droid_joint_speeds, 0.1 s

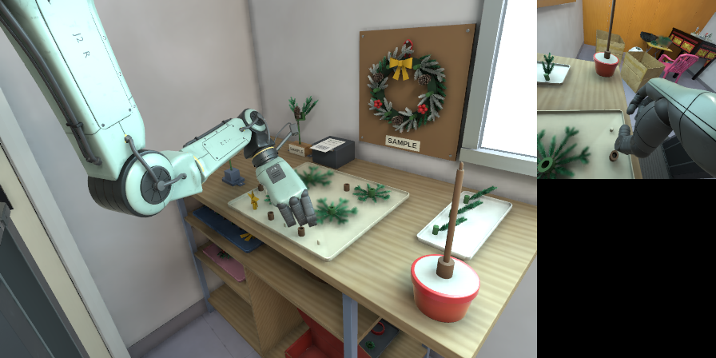R joints -30 0 91 -38 -108 138, 457 43 83, 30 -11 -95, -33 -94 1, 14, tips 22 33 128, 23 79 130, 8 52 89, -13 49 80. Torso joints 833. Camera 73 -480 521, 44 78 -44, 84 -54 -12

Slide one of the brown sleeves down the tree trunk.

[-0.34, 0.03, -0.15, 0.05, 0.03, 0.11, 0.89, 0.002, 0.015, -0.013, 0.002, -0.022, -0.014, 0.000, 0.000, 0.000, 0.000, 0.000, 0.000, 0.000]
